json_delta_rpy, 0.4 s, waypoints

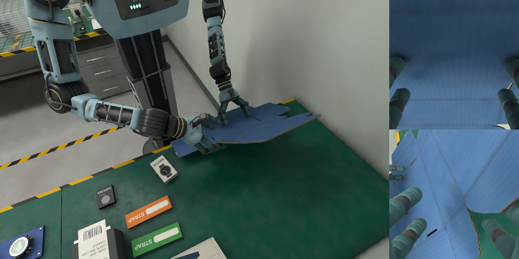R 456 -1 157, 28 76 -59, 86 -47 -20, 64, tips 19 -39 131, 19 41 131, -19 39 132, -19 -39 131. L 366 186 35, 78 -15 -61, 19 98 -1, 99, tips 18 59 131, 19 -57 131, -19 -57 131, -19 57 131. Base. Camera 724 -240 659, -53 31 -79, 56 83 -5

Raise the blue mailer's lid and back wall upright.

{"right": {"position": {"x": -110.2, "y": 16.8, "z": -8.6}, "rotation": {"roll": -15.8, "pitch": -20.5, "yaw": 24.3}, "grip": 0.44, "thumb": {"thumb_x": 0.0, "thumb_y": -0.1, "thumb_z": 0.0}, "index": {"index_x": 0.0, "index_y": -7.5, "index_z": 0.0}, "middle": {"middle_x": 0.0, "middle_y": -0.4, "middle_z": 0.0}, "ring": {"ring_x": 0.0, "ring_y": -0.3, "ring_z": 0.0}}, "left": {"position": {"x": 1.9, "y": -0.1, "z": -10.4}, "rotation": {"roll": 0.5, "pitch": 0.2, "yaw": 0.2}, "grip": 0.75, "thumb": {"thumb_x": 3.0, "thumb_y": -5.6, "thumb_z": 1.4}, "index": {"index_x": 0.0, "index_y": 0.3, "index_z": 0.4}, "middle": {"middle_x": 0.0, "middle_y": 0.4, "middle_z": 0.5}, "ring": {"ring_x": 0.0, "ring_y": 0.5, "ring_z": 0.1}}, "base": {"forward": 0.0, "left": -0.1, "turn_left": 0.0}}
